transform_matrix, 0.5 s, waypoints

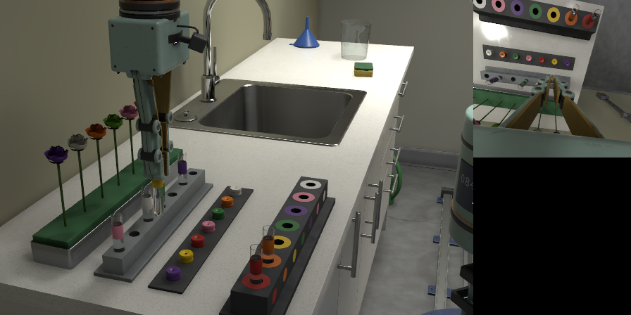R 970 151 176, 1 0 -100, 64 77 1, 9. Base. Camera 1194 1057 562, -35 -86 -38, -93 37 0
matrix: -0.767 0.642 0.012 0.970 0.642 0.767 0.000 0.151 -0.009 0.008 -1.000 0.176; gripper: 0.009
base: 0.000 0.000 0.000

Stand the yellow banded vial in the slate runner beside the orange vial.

matrix: -0.757 0.653 -0.001 0.801 0.653 0.757 0.001 0.263 0.001 0.000 -1.000 0.159; gripper: 0.000
